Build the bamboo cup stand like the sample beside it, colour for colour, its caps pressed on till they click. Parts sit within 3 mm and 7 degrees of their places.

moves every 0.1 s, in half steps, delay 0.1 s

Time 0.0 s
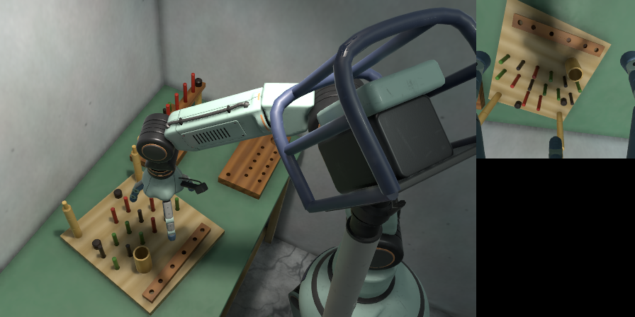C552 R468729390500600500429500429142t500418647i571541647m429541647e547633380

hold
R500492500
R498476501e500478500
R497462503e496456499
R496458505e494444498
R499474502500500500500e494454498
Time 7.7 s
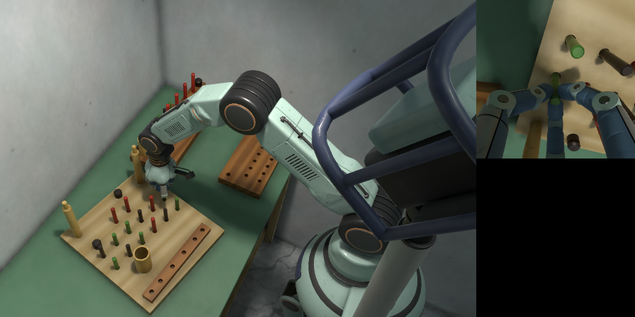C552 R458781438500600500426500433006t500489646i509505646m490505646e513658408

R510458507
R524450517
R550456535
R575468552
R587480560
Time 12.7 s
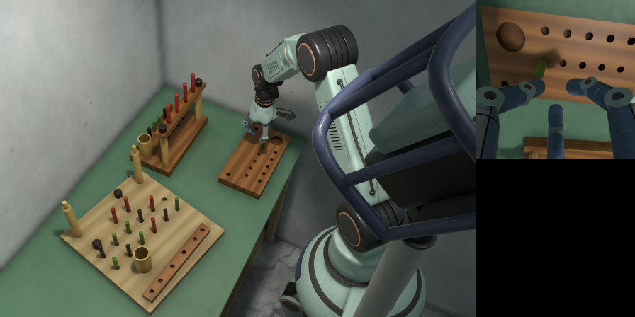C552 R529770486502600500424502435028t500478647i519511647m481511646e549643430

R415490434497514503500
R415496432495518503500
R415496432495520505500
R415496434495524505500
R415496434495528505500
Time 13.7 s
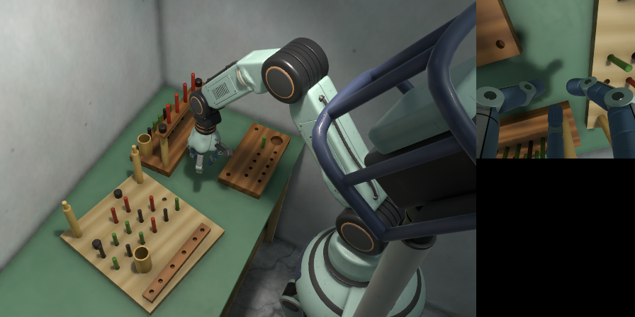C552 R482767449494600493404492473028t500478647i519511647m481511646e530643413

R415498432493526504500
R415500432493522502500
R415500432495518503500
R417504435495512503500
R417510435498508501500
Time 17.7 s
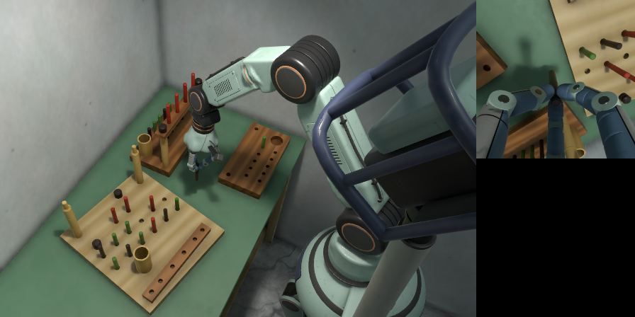C552 R488759448490599490401490496006t500490646i508505646m489506646e538636411

R586510572501498498500
R586512570
R584514570503500497500
R584514570503500497500
R584514570
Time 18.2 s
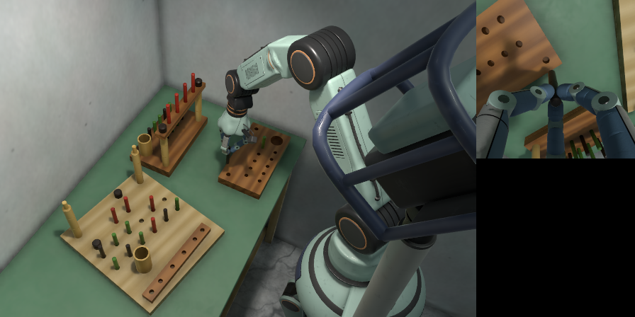C552 R509762465491599490401491495006t500490646i508505646m489506646e545637419

R584518570
R582524569
R574532561
R561540548
R537540529i482490487m519488486
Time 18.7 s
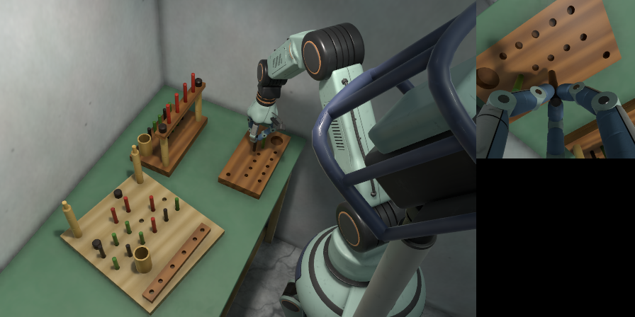C552 R531768483491599490401491495006t500490646i508505646m489506646e554642432

R515534513
R503518503
R500506500
R500500500
hold
hold
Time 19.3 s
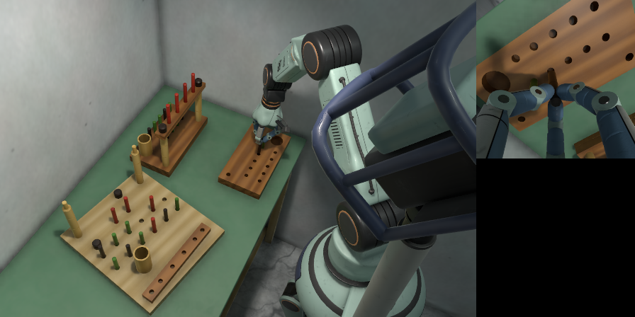C552 R534774486492599491400491495006t500490646i508505646m489506646e555647437

R500504500
R502510501
R501512502
R499512502
R500512500
R499510498502498501500
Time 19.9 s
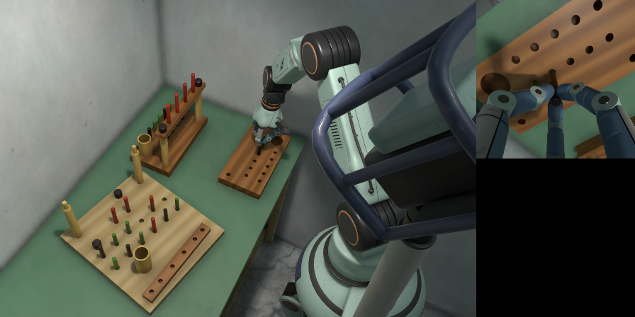C552 R535776486492599491400491495006t500490646i508505646m489506646e555648438

R499510498502498499500
R499510498502500499500
R499512498504500499500
R499512496504500499500
R499510498504500499500
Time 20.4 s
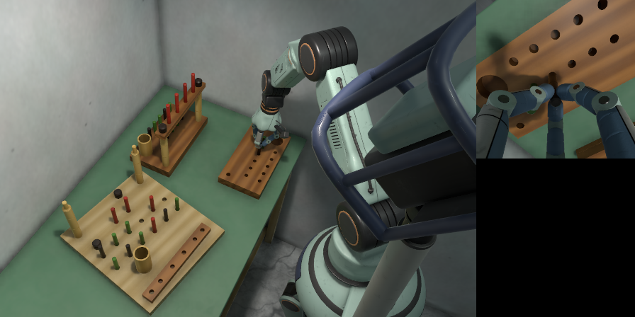C552 R534780486493600493400492494006t500490646i508505646m489506646e554649439

R501510498
R501506498502500499500
hold
hold
Rt499514493i483490489m518489488
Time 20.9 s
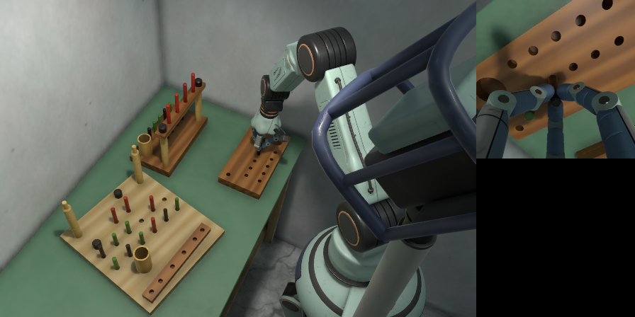C552 R534781485494600496400493494006t500490646i508505646m489506646e553650438

Rt500507497i492495495m509494495
Rt500499500i501500500m500500501
R500500500t500498500i502501500m498501500
R500498500t500496500i503502500m496502500
R500484500t500491500i509505500m492505500
R496468499t500490500i509505500m492505500
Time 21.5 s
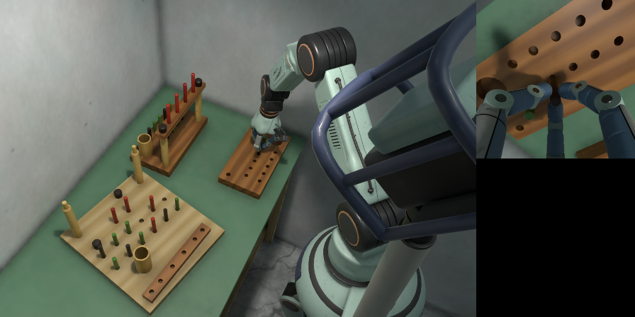C552 R534780485494600496400493494015t500485646i512507646m485508646e553649438

R483456487t500493500i507504500m496503500
R464452471
R441462452
R420476438500496500500
R411486433500490500500
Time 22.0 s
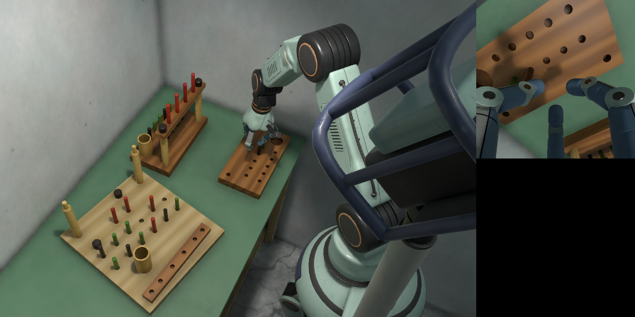C552 R522770476494600496400493493028t500478646i519511646m481511646e549641428

R411490431500484500500
R411494431502478501500
R410496429502472499500
R412498429502468499500
R411498431502466501500
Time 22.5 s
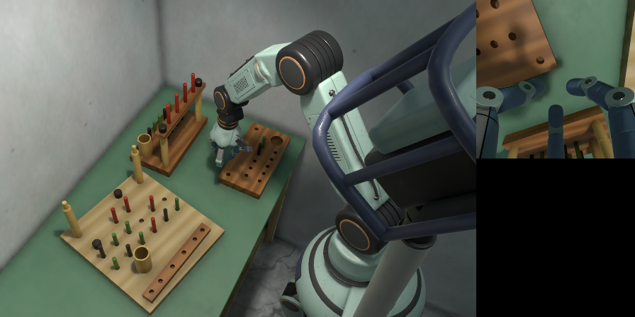C552 R498768457496600497404495471028t500478646i519511646m481511646e538640416

R413498434502466501500
R415498434502464499500
R415498434502464499500
R413500432502464499500
R411500431502466499500
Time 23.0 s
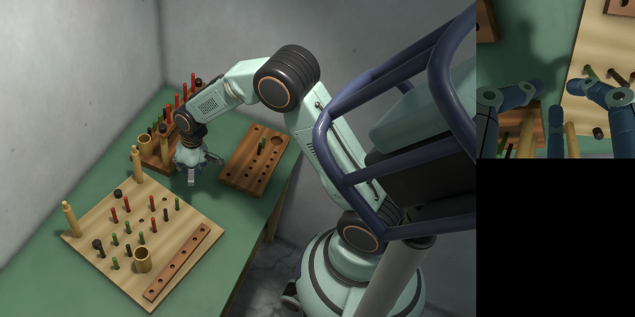C552 R477768440498600499417498444028t500478646i519511646m481511646e528642409

R411498431501468498500
R411500431500472500500
R411502431500476500500
R411506431500482500500
R413512432500488500500
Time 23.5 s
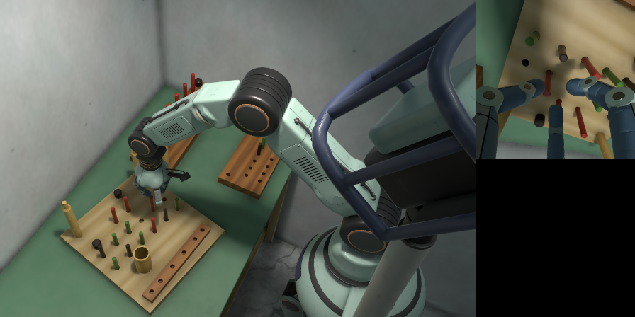C552 R453768421500600500435500424028t500478646i519511646m481511646e516649399

R420522438
R432530447
R455534467
R480532484
R495518496
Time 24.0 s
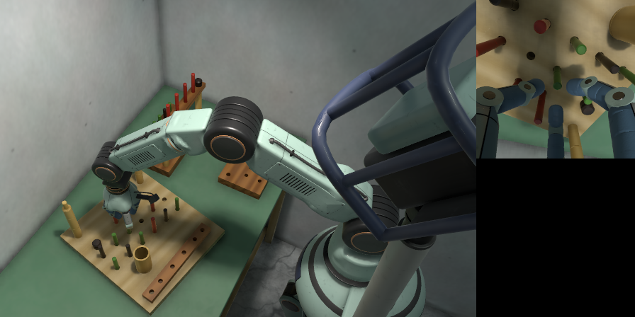C552 R435775408501600500438501422028t500478646i519511646m481511646e505662392

R500506500
hold
hold
R500514500t500504500i496498500m503498500
R500530500
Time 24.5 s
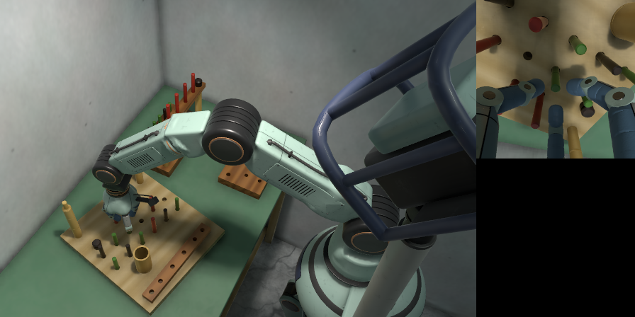C552 R435776408500600500438500422028t500478646i519511646m481511646e504663392

R500530500t500504500m503498500
R500522500t500504500i496498500m504498500
R500510500t500504500i496498500m504498500
R500504500t500504500m504498500
Rt500504500i496498500m504498500
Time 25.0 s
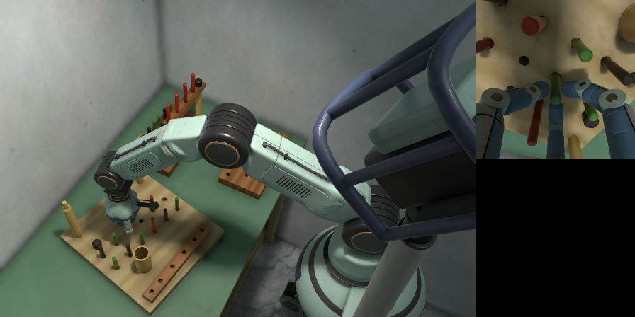C552 R435782408500600500438500422014t500485646i513508646m487508646e502667392

Rt500504500i496498500m504497500
Rt500504500i496498500m504497500
Rt500501500i500499500m500499500
Rt500505497i493495495m507496495
Rt500511493i485491490m515492490
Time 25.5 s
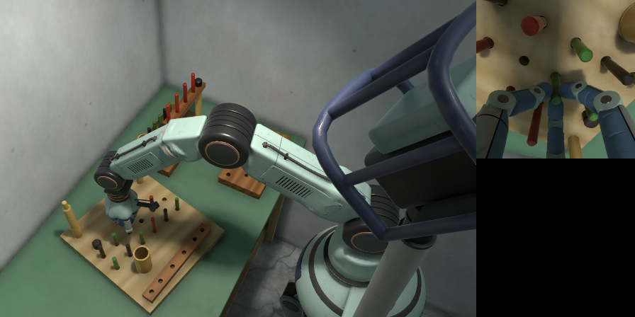C552 R435782408500600500438500422009t500488647i511506647m489506647e502667392

Rt500515491i480489486m520489486
R500498500i482490488m518489488
R500486500
R502470501
R509450507
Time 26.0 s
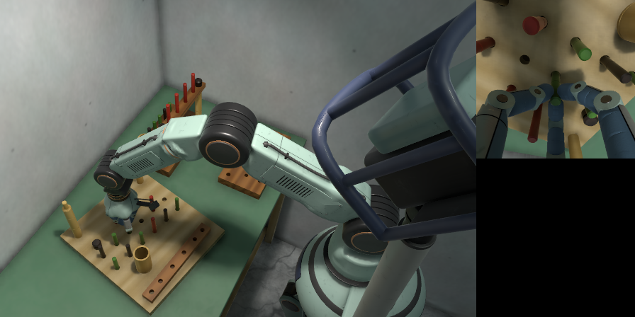C552 R435779408500600500438500422006t500489645i509505645m490506645e503665392

R520438516
R543432531
R565432543500502500500
R580440550500508500500
R585452551501514498500
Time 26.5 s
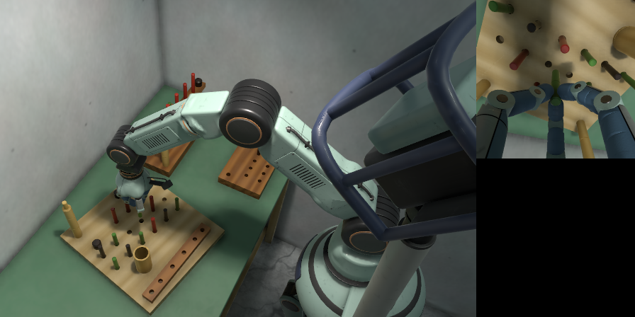C552 R446763415499600500436499423006t500489645i509505645m490506645e512652394

R588468556501520498500
R590480563501524498500
R591492567501530498500
R591500569501532498500
R589506569501534498500
